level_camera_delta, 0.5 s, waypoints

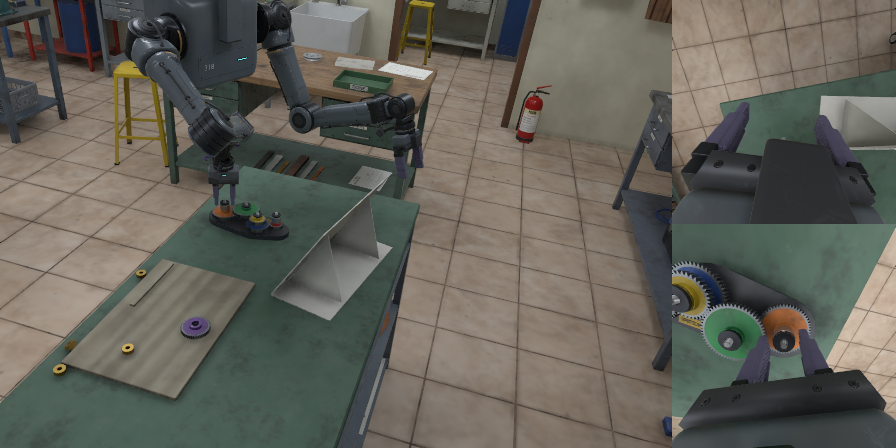R -292 952 1590, 0 100 0, -99 0 -12, 41. L 311 804 1622, 27 94 -21, -61 0 -79, 94. Base. Camera 1031, 4 54 84, 100 -8 0

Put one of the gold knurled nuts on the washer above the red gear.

R487464452500484500500 L500500500
